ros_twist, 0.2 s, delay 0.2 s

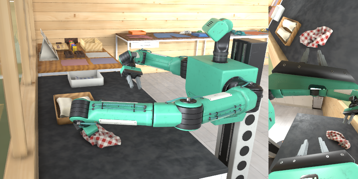R 457 -136 194, 3 85 -52, 96 12 25, 38. L 747 119 113, -26 -66 -70, -35 74 -57, 29. Base. Camera 921 1135 649, -32 -89 -33, -94 33 2

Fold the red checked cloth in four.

right_twist: {linear: {x: -0.005, y: -0.016, z: 0.000}, angular: {x: 0.16, y: 0.29, z: -0.11}}
right_gripper: {position: 0.038}
left_twist: {linear: {x: 0.004, y: 0.010, z: -0.037}, angular: {x: 0.03, y: 0.52, z: 0.47}}
left_gripper: {position: 0.029}
cmd_vel: {linear: {x: 0.000, y: 0.000}, angular: {z: 0.00}}
